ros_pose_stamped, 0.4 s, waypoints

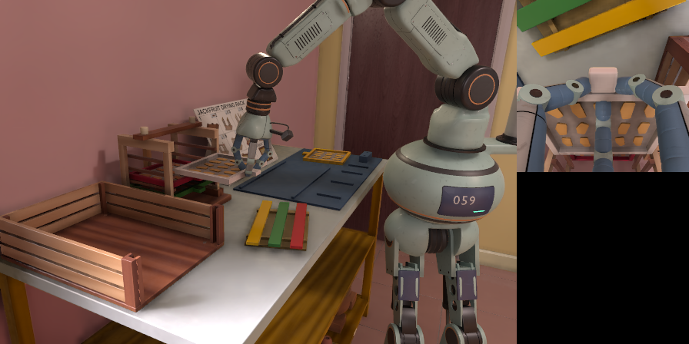R 97 -596 959, -8 -13 -99, 48 -87 8, 21, tips 0 -21 145, 18 11 145, -12 7 145. Base. Camera 1078 -616 1253, -95 4 -30, 4 100 2
pose: {position: {x: 0.0970, y: -0.5959, z: 0.9586}, orientation: {x: 0.966, y: 0.246, z: -0.057, w: 0.054}}
gripper: {position: 0.0212}
thumb: {thumb_x: 0.0000, thumb_y: -0.0209, thumb_z: 0.1454}
index: {index_x: 0.0181, index_y: 0.0111, index_z: 0.1455}
middle: {middle_x: -0.0116, middle_y: 0.0073, middle_z: 0.1447}
base: {forward: 0.0000, left: 0.0000, turn_left: 0.000}

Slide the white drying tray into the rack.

pose: {position: {x: 0.0361, y: -0.6957, z: 0.9564}, orientation: {x: 0.967, y: 0.242, z: -0.060, w: 0.058}}
gripper: {position: 0.0071}
thumb: {thumb_x: 0.0010, thumb_y: 0.0063, thumb_z: 0.1304}
index: {index_x: -0.0129, index_y: -0.0146, index_z: 0.1185}
middle: {middle_x: 0.0115, middle_y: -0.0057, middle_z: 0.1287}
base: {forward: 0.0002, left: -0.0001, turn_left: 0.000}
